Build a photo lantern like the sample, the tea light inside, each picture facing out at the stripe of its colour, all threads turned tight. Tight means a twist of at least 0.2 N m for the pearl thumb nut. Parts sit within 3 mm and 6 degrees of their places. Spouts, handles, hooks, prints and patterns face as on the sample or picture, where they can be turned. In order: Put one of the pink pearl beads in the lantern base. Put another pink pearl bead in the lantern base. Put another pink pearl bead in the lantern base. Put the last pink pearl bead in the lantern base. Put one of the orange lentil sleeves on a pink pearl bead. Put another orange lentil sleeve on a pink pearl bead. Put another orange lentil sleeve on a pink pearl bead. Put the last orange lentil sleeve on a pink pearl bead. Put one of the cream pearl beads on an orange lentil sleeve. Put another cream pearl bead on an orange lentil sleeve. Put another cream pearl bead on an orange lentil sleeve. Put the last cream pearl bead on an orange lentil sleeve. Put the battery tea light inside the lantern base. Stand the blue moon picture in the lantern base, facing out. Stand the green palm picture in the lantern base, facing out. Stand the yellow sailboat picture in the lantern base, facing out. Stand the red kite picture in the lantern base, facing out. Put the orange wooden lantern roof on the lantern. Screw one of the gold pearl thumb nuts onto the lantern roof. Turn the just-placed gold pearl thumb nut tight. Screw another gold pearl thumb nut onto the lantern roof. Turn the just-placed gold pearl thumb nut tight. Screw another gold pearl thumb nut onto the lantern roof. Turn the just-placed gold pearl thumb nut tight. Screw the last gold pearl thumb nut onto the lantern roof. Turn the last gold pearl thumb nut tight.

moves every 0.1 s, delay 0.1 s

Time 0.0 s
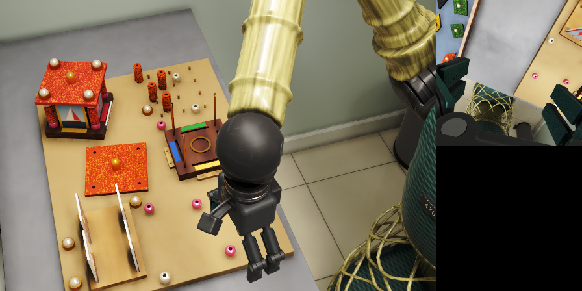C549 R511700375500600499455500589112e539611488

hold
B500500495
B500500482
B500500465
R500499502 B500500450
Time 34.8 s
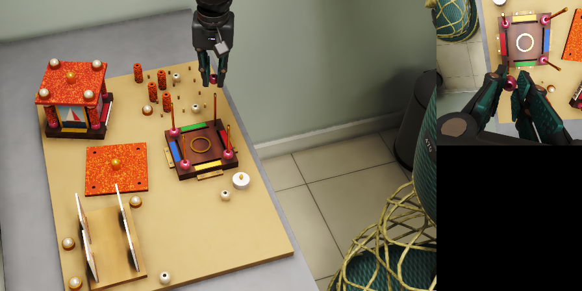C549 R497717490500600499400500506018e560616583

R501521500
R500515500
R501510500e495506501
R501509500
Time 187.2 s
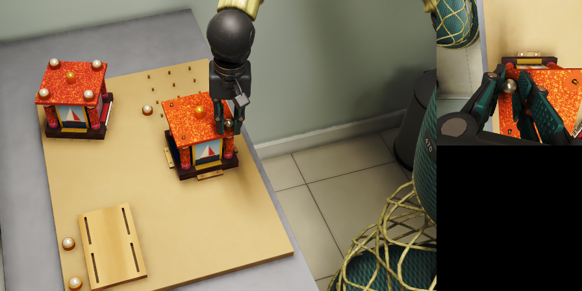C549 R505729466500600499400500509021e545613564

R500500500501556500500
R500500499501557500500e510473474
R500500499501558500500
R500500500501558500500e512471467
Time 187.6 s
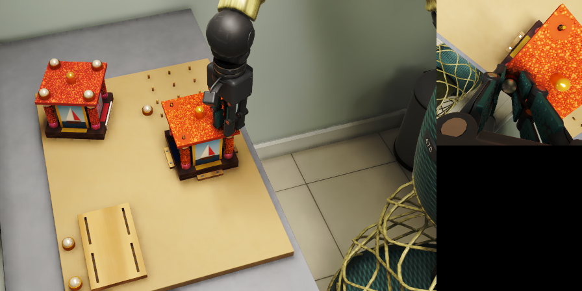C549 R505729466500600499441501581021e549602554

R500500500501559500500
R500500500501559500500e515470459
R500500500501558500500
R500500500501559500500e516473453
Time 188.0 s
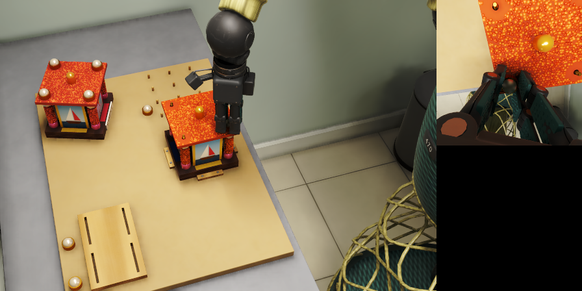C549 R505729466500600499525501597021e554589539

R501500500501559500500
R500500500501558500500e516478448
R500499500501558499500
R500499500501558499500e515485448
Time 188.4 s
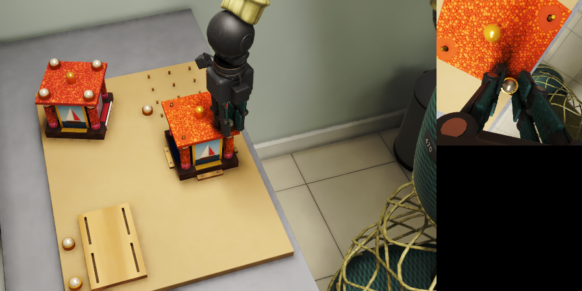C549 R505729466500600498590501543021e562579519

R500499500502559500500e515488448
R500499500502559500500
R500499500501558500500
R500499500501558500500e514496450
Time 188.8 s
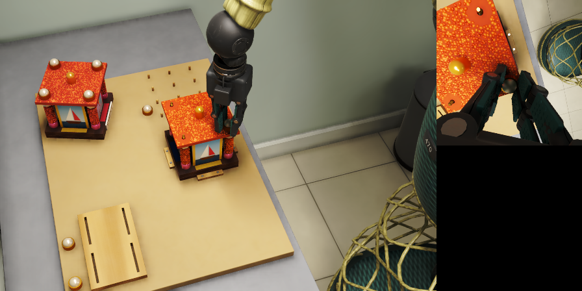C549 R505729466500600499590499457021e568574498

R500499500501557500500
R500499500501539500500
hold
R500499500500502501500
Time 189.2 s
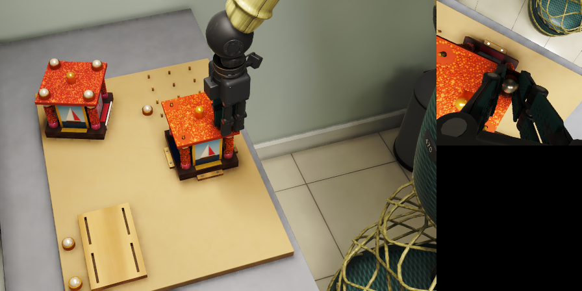C549 R505729466501600499544499410021e573573480

hold
hold
hold
R500499500
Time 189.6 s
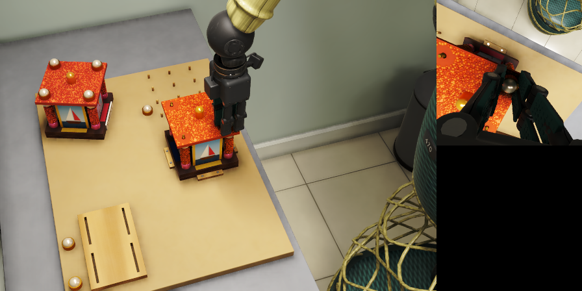C549 R505729466500600499544499410021e573573479

hold
R500499500500496500510
R500499500500485500507e500500501
R500499500500471500500
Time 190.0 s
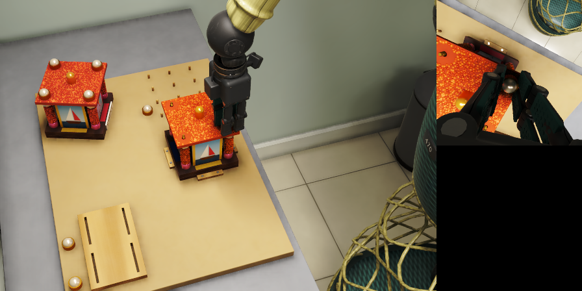C549 R505729466500600499548499413027e573573479

R501500500500456500500
R501501500500445500500e488501543
R500501501500442500500
R500500500500442500500e486506549
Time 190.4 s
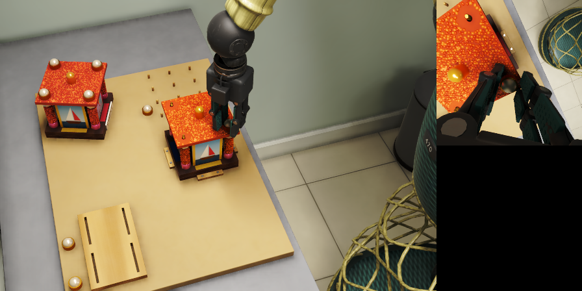C549 R505729466500600499593500463028e570573490

R500500499500442500500
R500500500499442500500
R500500500499442500500e484515552
R501500500500442500500
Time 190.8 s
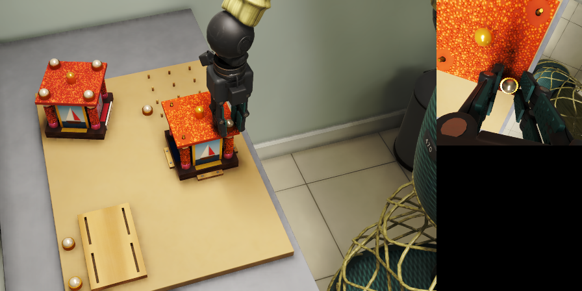C549 R505729466500600499588500548028e564576510

R500500499500441500500e483522551
R500500499500441500500
R500500500499442500500e484527548
R501500500499442500500e484529545
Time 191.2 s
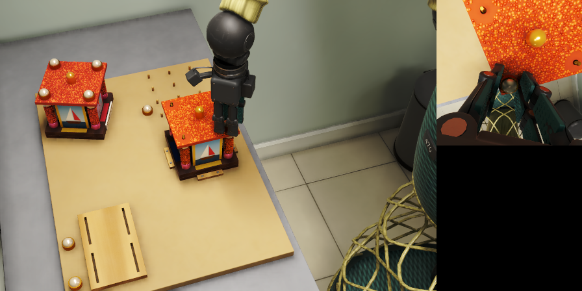C549 R505729466500600500518500598028e557585532

R500500499500442500500e484530541
R500500499500442500500
R500500499500442500500e487531534
R501500500500442500500
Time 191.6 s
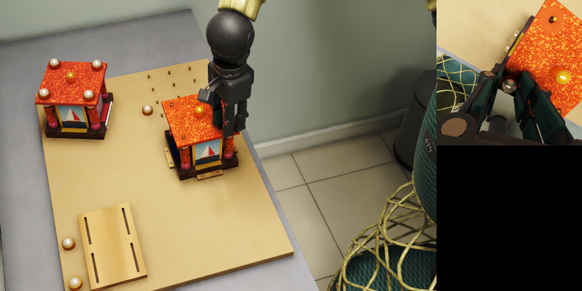C549 R505729466500600500436500577028e550598550

R501500500499443500500e489528526
R500500499499444500500
R500501499500445500500e491525520
R500501499500447500500
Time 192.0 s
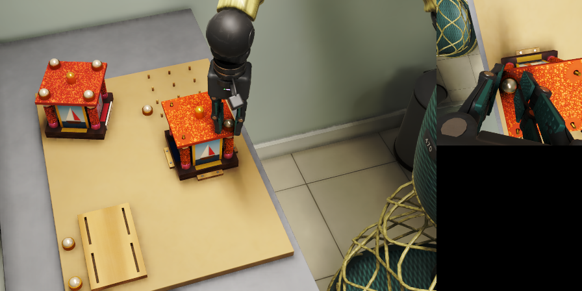C549 R505729466500600499400500503028e546610561

R500500500500447500500e493523516
R500499500499447500500
R501500499499447500500e494520514
R500500499500447501500
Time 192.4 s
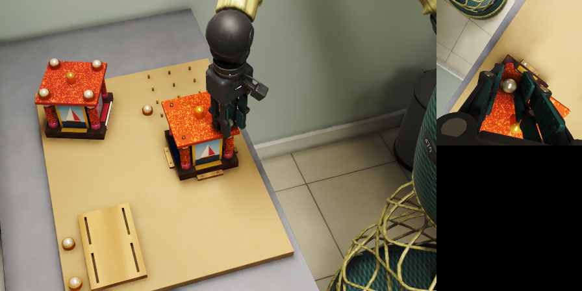C549 R505729466500600499428500431028e543620568

R500500499500447501500e494518510
R501500499500447500500
R500500500500446500500e495518508
R500500500500447500500
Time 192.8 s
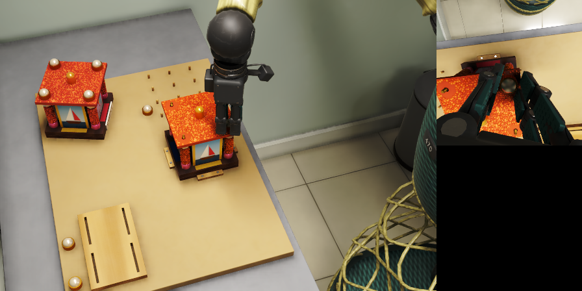C549 R505729466500600500499500400028e540627572

R500500500500447500500e496516508
R500500499499447500500
R500500500499451500500e498513506
R500500500500469500500
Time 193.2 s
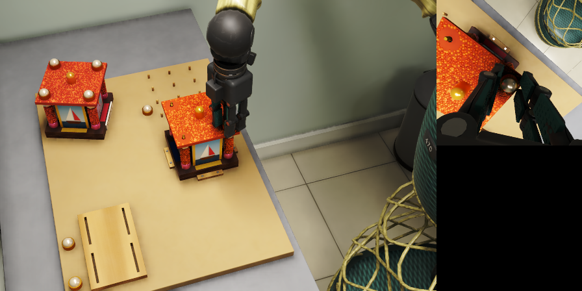C549 R505729466500600499571499429028e538634576

R501500499500488500500
R501500499500498500500
hold
R500500500500502500486
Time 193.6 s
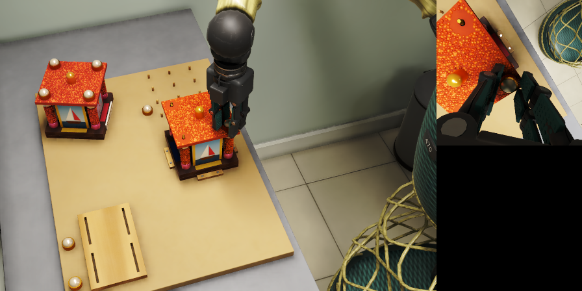C549 R505729466500600499583500444028e538636577

R500499500500511500500e500499499
R500499499500523500500
R500499499500537500500e502491496
R500499499500547500500
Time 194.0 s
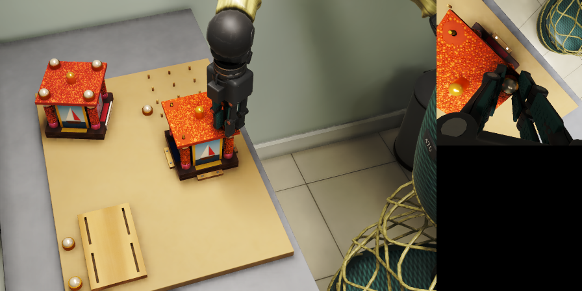C549 R505729466500600499567499426021e538635576

R500499499501552499500e503486493
R500499499501553499490
R500499499500552500500e504485493
R500499500501552500500
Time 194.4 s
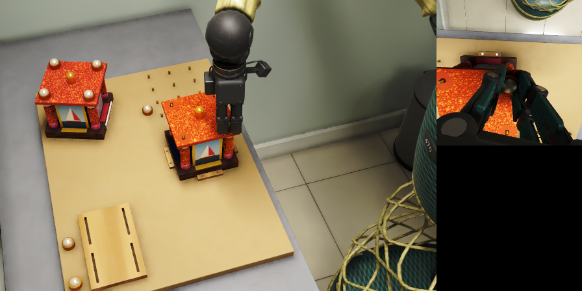C549 R505729466501600499496499400021e540629573

R500499500501553500500e505483491
R500499500501552500500
R500499500501553500500e506481489
R500499500501554500500
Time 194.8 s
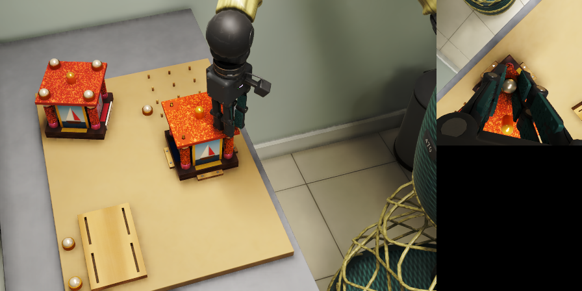C549 R505729466500600499427499432021e542622570

R500499500501554500500e506478485
R501499500501555500500
R501499500501555500500e508477482
R500499500501555499500
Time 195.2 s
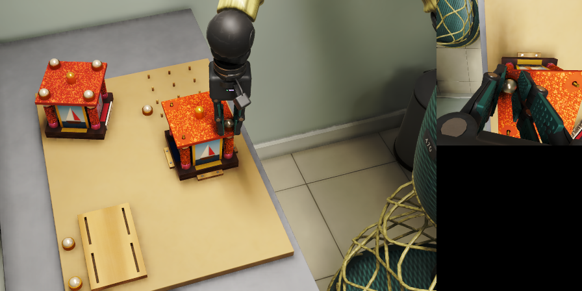C549 R505729466500600499400500507021e545612563

R500499500500555499500e509475478
R501499500501556500500e510472474
R501500500501557500500
R501499500501557500500e513471467
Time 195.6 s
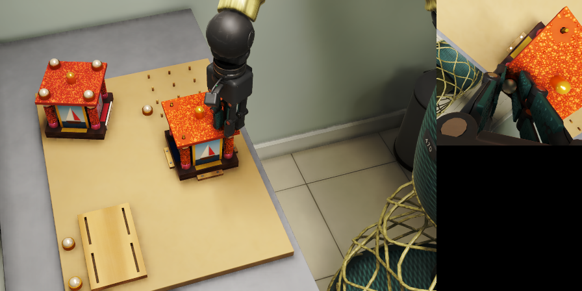C549 R505729466500600499438501578021e549602554

R501499500501557499500
R501499500501551499500
R501499500501544500500e511478466
R501499500501541500500
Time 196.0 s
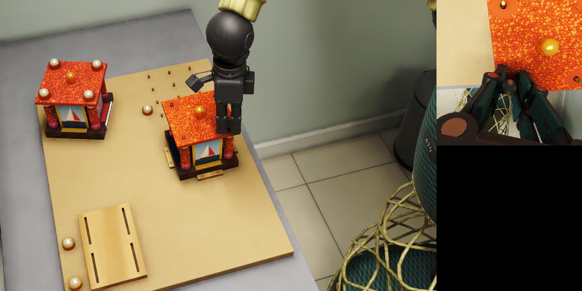C549 R505729466500600499512501599021e554590540

R501499500501540500500
R501499500501540499500e511484466
R501499500501540499500
R501499500501540500500e511487466
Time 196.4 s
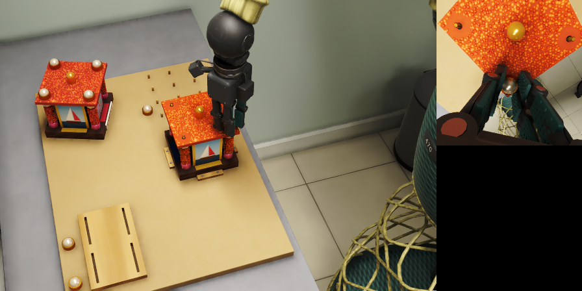C549 R505729466500600499567501574021e559582526

R501499500501540500500
R500499500501540499500
R500499500501539499500e510490465
R500499500501531500500
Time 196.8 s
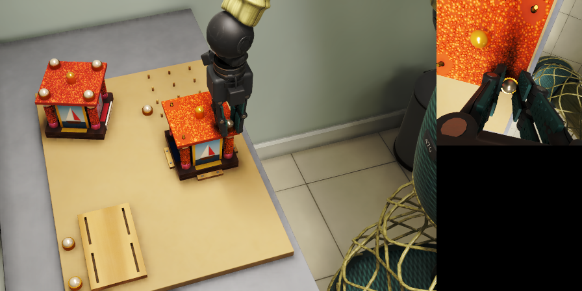C549 R505729466500600499597500525021e564577512

R500500500500487500500
hold
R500500501
hold
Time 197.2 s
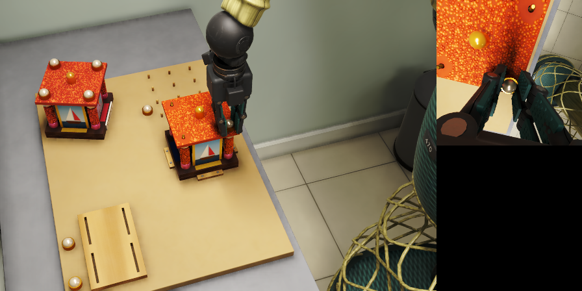C549 R505729466501600499596500528021e564576510

hold
hold
R500500500500500500500
R500500500500504500500
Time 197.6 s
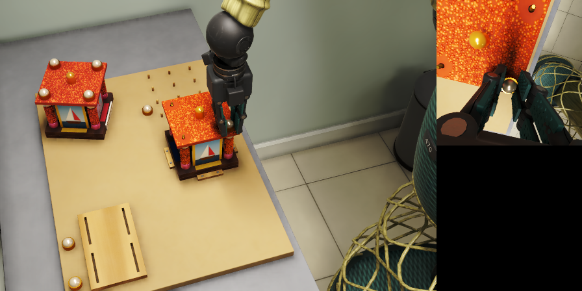C549 R505729466500600499596500528020e564576510

R500500500500507500500
R500500500500506500500
hold
hold
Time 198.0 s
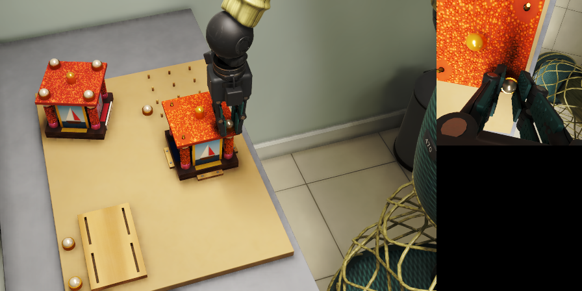C549 R505729466500600499597500522021e564576508

R500500501500501500519
Re500501503
hold
hold
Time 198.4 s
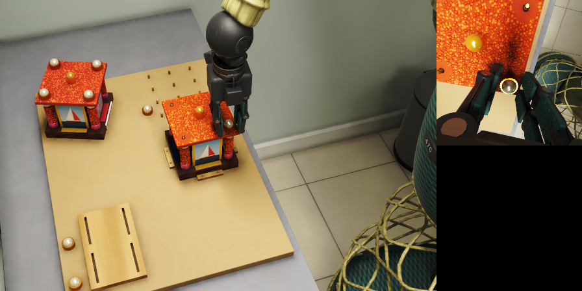C549 R505729466500600499598500522039e564576509

hold
hold
R500499499
R500497499
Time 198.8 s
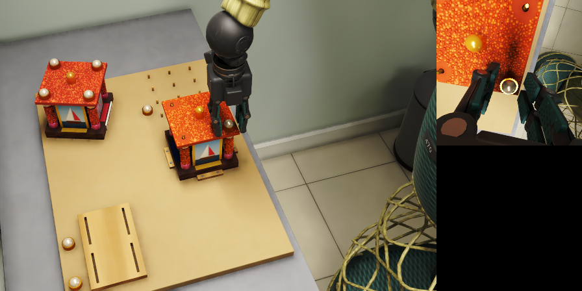C549 R505729466500600499598500521040e564576509

R500490499
R500479500
R496476495500497500500
R487481486500492500500e498501507
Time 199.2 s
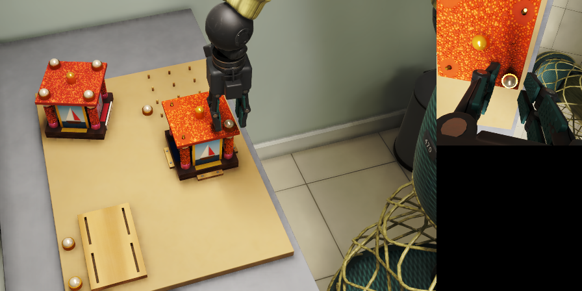C549 R505723466500600499598500522040e568575511

R475493474500485500500e480511502
R464504464500478500500e464520494
R460511459500474500500e456527489
R458514457500473500500e454531487
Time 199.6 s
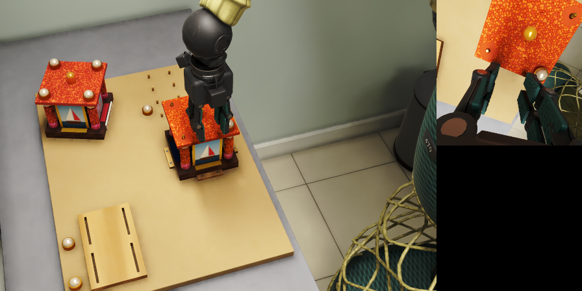C549 R493721454501600499589500546040e561578511

R459516457500473501500e455533485
R458516456499473501500
R458516456499473501500
R458517456499473501500
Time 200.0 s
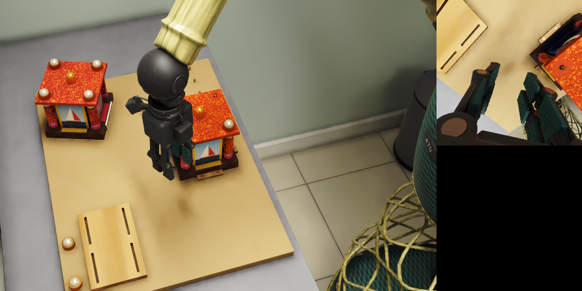C549 R475727435501600500563500577040e541593504

R459517456499474501500e463542480
R458517456499473501500e464545479
R458516457500473501500e467545476
R458516456500473501500e470547473
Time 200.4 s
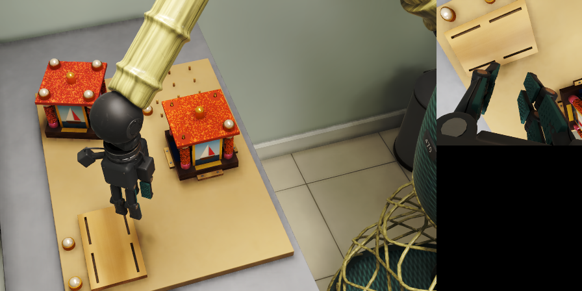C549 R457735416501600500528500596040e525611495

R459518456499473501500
R459520456499474501500
R461522460499476502500
R467524464499478502500
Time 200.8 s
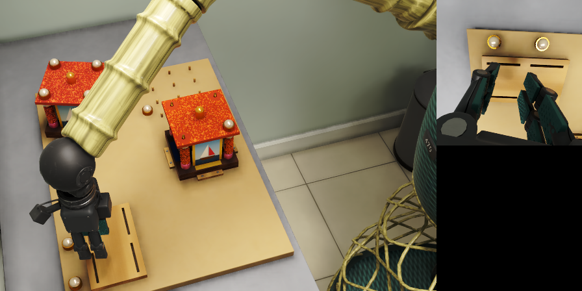C549 R439742398501600500490500599040e513633482

R476521474499484501500
R486514485499491501500
R494507494500496502500
R499502498
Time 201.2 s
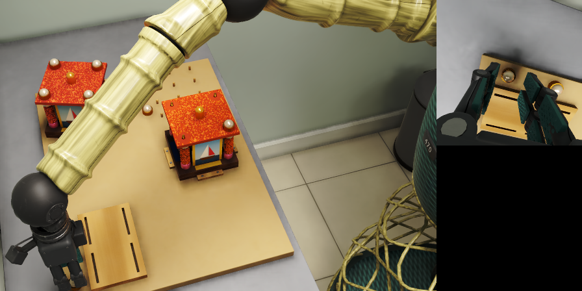C549 R430750389501600499470501595040e508650470

hold
hold
hold
R500508501e497507503
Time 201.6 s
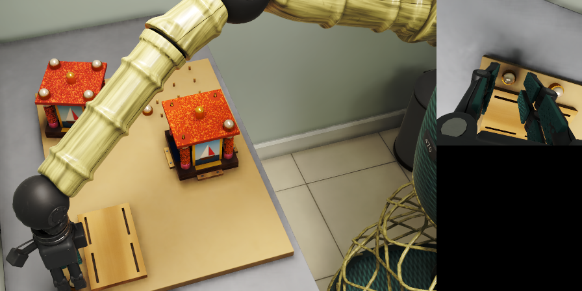C549 R430750388500600500469500595040e508650469

R500517501
R500521500
R500517499499500500500
R501509499
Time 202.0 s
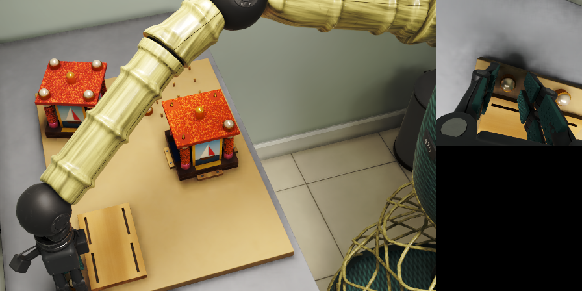C549 R430757389500600500469500595040e507654469

R501503501
hold
R500500500
R500500499500500500477
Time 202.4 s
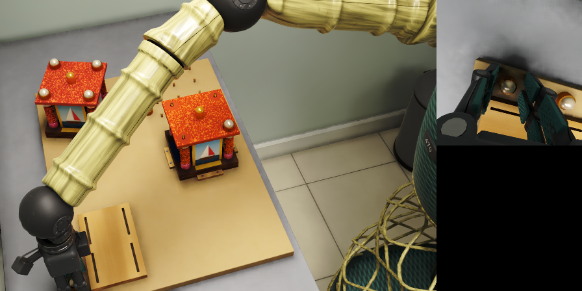C549 R430759389500600499469501595040e507655470

hold
hold
hold
R500499500500500500493
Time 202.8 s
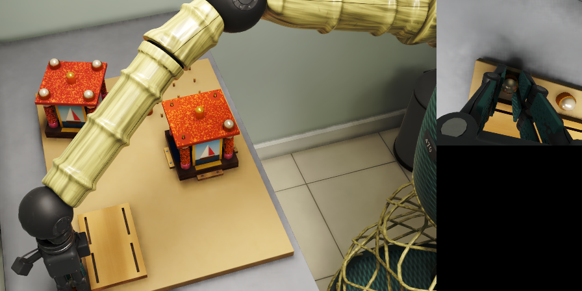C549 R430759389500600499469501595021e507655469

hold
hold
R501498500500500500504
R501494501500499500500
R503484505500493500500
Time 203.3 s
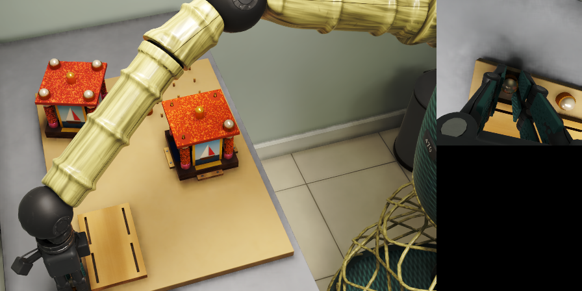C549 R430759389500600499469501595021e507655470

R507475511500484500500
R515471520500469500500e501476533
R522473529500455500500e501475546
R525477534500448499500e501480552
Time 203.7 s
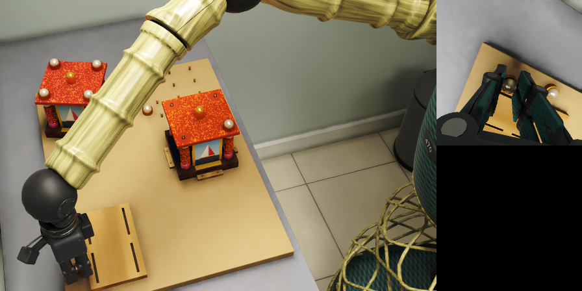C549 R434750393499600499446500584021e507647478

R525479534500447499500e502485552
R525481534500447499500e503488551
R525482534501447500500e504491550
R525482533500446500500e505494550
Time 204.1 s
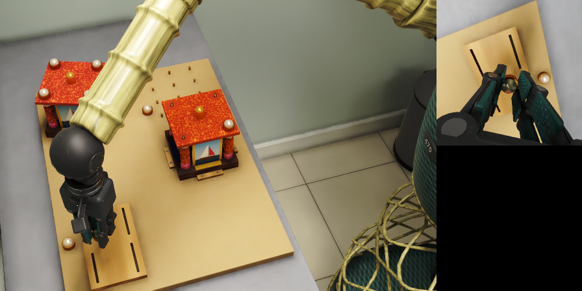C549 R444741408500600499402500522021e509639500

R525483533500447499500e507497549
R525482534501447499500e508499549
R526482534501447500500e509501548
R525482533500447499500e511501547
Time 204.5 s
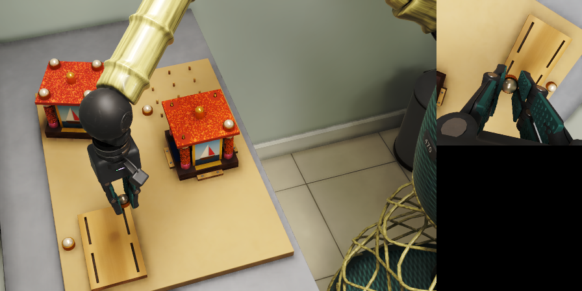C549 R455733422499600499416499445021e512637522

R525483534500446499500e512504546
R525483534500447499500e513505545
R525483534500447500500e514506544
R525482533500447500500e515507542
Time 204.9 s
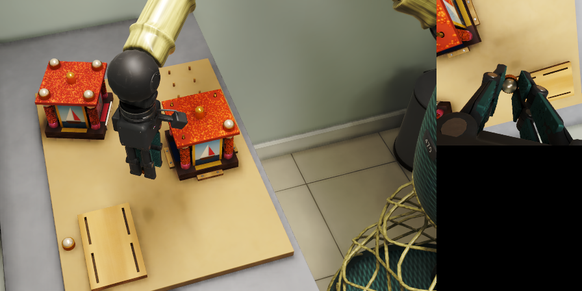C549 R466725437500600499480499402021e517638542

R525483533501447499500e516508540
R524483533501447499500e517508538
R522484531500451500500e518508536
R517488523500464500500e514507527
